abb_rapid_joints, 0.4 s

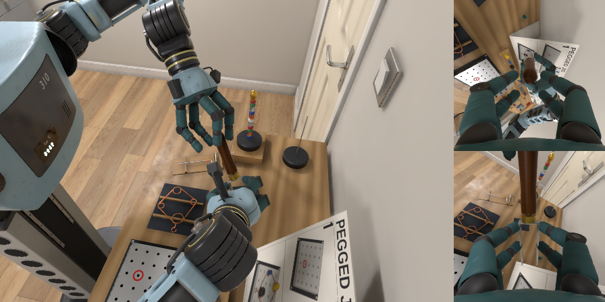R joints 49 54 -42 109 -78 66 -156, 486 -98 225, 15 78 -61, 92 11 37, 24, tips 18 -21 130, 19 20 130, -19 20 130, -19 -20 130. L joints 111 42 -93 124 -92 50 59, 434 -33 308, 36 -61 -70, 74 -27 62, 32, tips 19 24 131, 19 -24 131, -19 -24 131, -19 24 131. Torso joints 704. Base. Camera 457 -400 699, 1 65 -76, 100 0 1
T_ROB_R: MoveAbsJ [48.8,53.8,-42.1,109.4,-77.6,65.8,-155.9], vmax, fine, tool0;
T_ROB_R: g_MoveTo 24.5;
T_ROB_R: Set_thumb [18.5,-20.7,130.5];
T_ROB_R: Set_index [18.6,20.0,130.3];
T_ROB_R: Set_middle [-18.6,20.1,130.3];
T_ROB_R: Set_ring [-18.6,-20.5,130.4];
T_ROB_L: MoveAbsJ [110.8,42.1,-92.7,123.7,-91.6,49.6,59.5], vmax, fine, tool0;
T_ROB_L: g_MoveTo 32.4;
T_ROB_L: Set_thumb [18.6,24.3,131.3];
T_ROB_L: Set_index [18.6,-24.2,130.9];
T_ROB_L: Set_middle [-18.6,-24.0,131.0];
T_ROB_L: Set_ring [-18.6,23.7,130.6];
Set_torso [704.5];
Set_base [0.0,0.0,0.0];

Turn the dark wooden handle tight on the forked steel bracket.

T_ROB_R: MoveAbsJ [48.7,53.8,-42.0,109.5,-77.5,65.6,-155.9], vmax, fine, tool0;
T_ROB_R: g_MoveTo 9.6;
T_ROB_R: Set_thumb [18.6,4.9,120.0];
T_ROB_R: Set_index [18.6,-21.2,102.8];
T_ROB_R: Set_middle [-18.6,-21.4,102.7];
T_ROB_R: Set_ring [-18.6,20.1,105.4];
T_ROB_L: MoveAbsJ [110.7,41.5,-92.2,120.8,-89.3,49.6,99.9], vmax, fine, tool0;
T_ROB_L: g_MoveTo 32.3;
T_ROB_L: Set_thumb [18.6,24.1,130.6];
T_ROB_L: Set_index [18.6,-24.1,130.9];
T_ROB_L: Set_middle [-18.6,-24.1,131.0];
T_ROB_L: Set_ring [-18.6,23.9,130.6];
Set_base [-0.1,0.1,0.0];
